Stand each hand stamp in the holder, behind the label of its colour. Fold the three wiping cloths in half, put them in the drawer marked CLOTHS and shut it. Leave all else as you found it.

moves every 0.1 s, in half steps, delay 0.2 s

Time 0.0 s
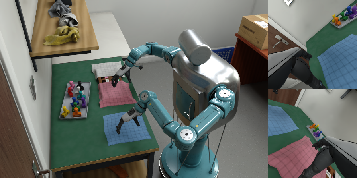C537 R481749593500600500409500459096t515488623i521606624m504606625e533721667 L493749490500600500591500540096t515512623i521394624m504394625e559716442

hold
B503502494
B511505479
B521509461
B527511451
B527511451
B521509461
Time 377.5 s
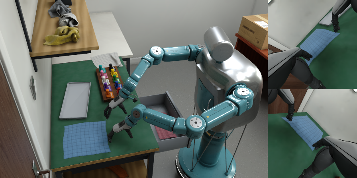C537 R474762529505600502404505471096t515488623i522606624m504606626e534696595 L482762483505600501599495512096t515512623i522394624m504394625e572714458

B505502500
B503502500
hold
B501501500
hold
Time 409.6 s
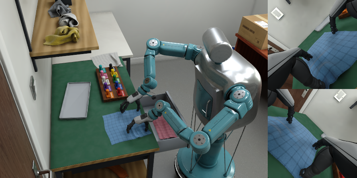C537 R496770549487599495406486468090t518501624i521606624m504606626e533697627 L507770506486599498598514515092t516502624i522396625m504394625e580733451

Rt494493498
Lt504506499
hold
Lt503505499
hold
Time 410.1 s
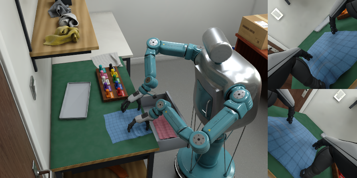C537 R497770550487599495406486468091t516500624i521606624m504606626e533697628 L508770507486599498598514515093t517503624i522396625m504394625e580733451

hold
Lt503505499
Rt496493499
hold
Lt503505499
hold
hold
hold
hold
hold
hold
hold
hold
hold
hold
Rt497493499
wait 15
R502508504
R502506504502498500500 L502504502
R500504504 L500502502500500498500
R500498504502498500500 L500498500
R498494502502500498500t498496499 L498492498500498498500
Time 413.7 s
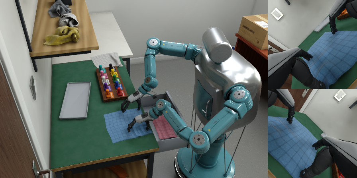C537 R497770550487599495406487468092t516499624i521606624m504606626e533697628 L508770508487599498598514515094t516504623i522396625m504394625e580733451

R496490500502500498500t500497500 L498488496502498498500t499503501
R494488496502500498500t501506502i500494501m500498500 L496490496502500496500t497493503i500503501m500502500
R490492495502500496500t501509502i500488501m500492500 L494494494500500496500t496490502i500508501m500508500
R486494495502500496500t501508501i500493501m500489500 L491496493500500496500t497493501i500511501m500512500
R483498493502498496500i500495500m500489500 L489498491502500496500t499498499i500508499m500511500
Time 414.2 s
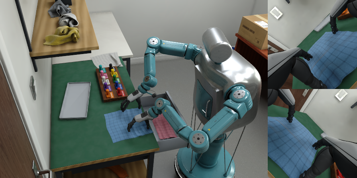C537 R497768551489599497406489467096t514493623i521604625m504606626e533695628 L508768507489599498598511516096t518508624i522397625m504394625e579732451

R483500493502500496500i500496500m500496500 L487500489502500496500t500499499m500505500
R481502493502500496500t500502500i500498500 L487502489502500494500i500499499m500503500
R481502491502500496500t500511501i500493501m500497500 L487502491t500496500i500501500m500503500
R481502493502500496500t500502500i500499500m500499500 L487502491500500496500t500488501i499507501m500506500
R486504495502500496500t500509500i500493500m500496500 L489504491500500496500t500497500i500502500m500501500
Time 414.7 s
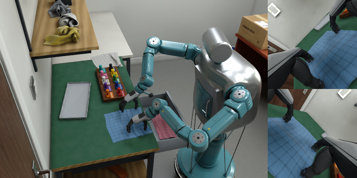C537 R493767549493600499406493467077t515502625i521593625m504594626e532694625 L505768505494600499599506516077t515500624i521408625m504407625e578730452

R488506495500500496500t500495499i500501499m500499500 L492504495500500496500t500502500i500499500
R492508497500500496500 L494506496
R494508498 L496508496502500498500
R494508498502500498500 L496510496
R496506498i500501500 L496506496500500498500
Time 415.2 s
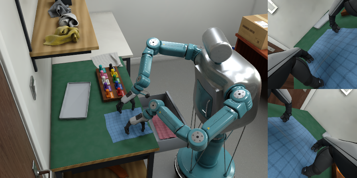C537 R489769547497600500406497467070t515505624i521590625m504591626e532694622 L503768503497600499599503516072t515497625i521409626m504409625e577730452

R498504498 L498504500500500498500
R498504500 L500502500
hold
hold
hold
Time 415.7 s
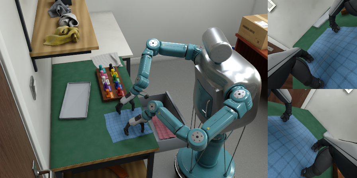C537 R488770547498600500406499467074t515503624i521591625m504591626e531695621 L502770503499600500599501516074t515498625i521409626m504409625e577730453

R500502500 L500504500
R500504500 L500508500
R500508498 L500510498
R500510498 L498510498
R500510498500502498500 L498512498i500499500
R500512498 L500514500t500495500i500502500m500502500
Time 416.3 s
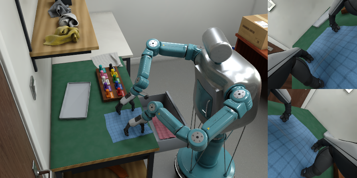C537 R488771547498600500406498467074t515503624i521591625m504591626e531695621 L502771502499600500599501516074t515498625i521409626m504409625e577731453

L500514498t500490500i500505500m500503500
R500512498 Lt500487500i500507500m500504499
L500512498t500489501i500504500m500504500
R500512498498500498500t502501501m501501500 Lt500491501m500504500
L498510496t500493500i500501500
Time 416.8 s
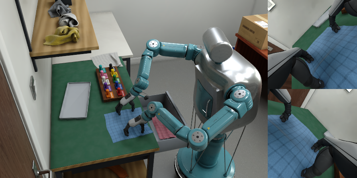C537 R488771547499600500405499468074t514502624i521591625m504591625e531696620 L502771502499600500599501516072t515498624i521413626m504410625e577731453

Rt503501501 L498510496498500500500t500494500i500499500
R502510500 Lt500495500m500501500
Rt504502500
Rm501502500 L498508496500500500500t500496500
R500508498m501502501
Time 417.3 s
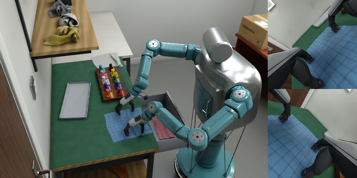C537 R488771547499600500405499468074t513502625i521591625m504591625e531696620 L502771502499600500599501516070t515498624i521413626m504412625e577731453

R500508498500500500500t504502500
hold
Rt504502501
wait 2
B496498500
Rm500503500 B486494500
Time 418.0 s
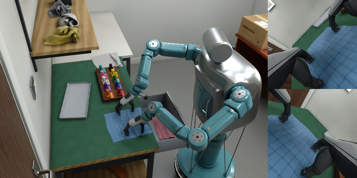C537 R488771547499600500405499468074t515502625i521591625m504591625e531696620 L502771502499600500599501516069t515497624i521414626m504413625e577731453

Rt503501500 L502508500 B472488500
Rt502496499 Li500501500m500502501 B459482500
Rt499490499m500498500 Lt503503501i500502500m500503501 B452478500
Rt497488499 Lm500504500 B451478500
Rt496489499m499497500 B455480500
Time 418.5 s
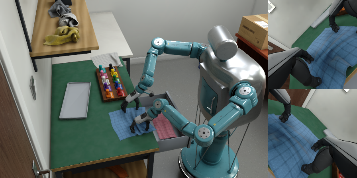C537 R499771555499600499405499468067t520511625i521591625m505594625e540696627 L513771510499600500599501516063t513489624i521412626m504411625e587730460

Lt501504500i500497500m501500500 B465484500
Rt498499500m499494500 Lt500506500i500495500m501497500 B478491500
Rt499502500m500494500
Rm500493500 Lm501499500
Rm500493500
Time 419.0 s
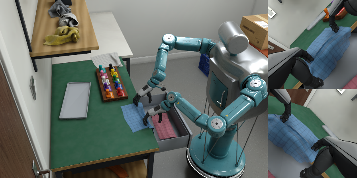C537 R516771568498600499406498467079t516500624i521591625m504595625e559696642 L530771524498600499599502516072t515496625i521410626m503408625e606731475

hold
hold
R498502500500500500500 L498502500500500500500
Li500498500m500498501
R500502500
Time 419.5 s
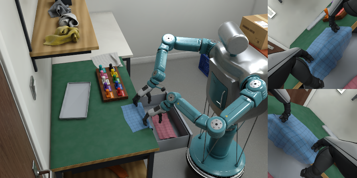C537 R515771568498600499405498468075t516502624i521591625m504591625e559696642 L530771524498600500599502516073t515498625i521410626m504410625e605731474

Lm500497501
Rm501499501 L500502500
hold
hold
Rm500500501
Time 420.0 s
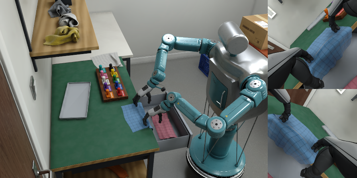C537 R515771568498600499405498468074t516502624i521591625m504589625e559696642 L530771524498600499599502516074t515498625i521408626m504409626e605731474

hold
Rm500501500 Lm500497500
hold
hold
Rm500502499
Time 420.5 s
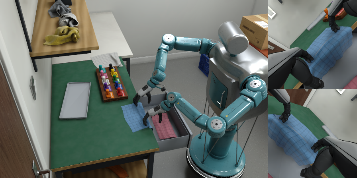C537 R515771568498600499405497468074t516502624i521591625m504590626e559696642 L530771524498600499599502516075t515498625i521408626m504409626e606731474

Lm500498500
Rm500502500
hold
hold
hold
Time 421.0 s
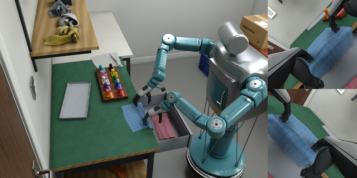C537 R515772568498600499405498468074t516502624i521591625m504590625e559696642 L530771524498600499599502516075t515498625i521408626m504408625e606731474

Rm501502500 Lm499498500
R500502500m501503500
R502504500m501503501 L500504500
R504504500
R508504501m500502501 L502506498m500498500
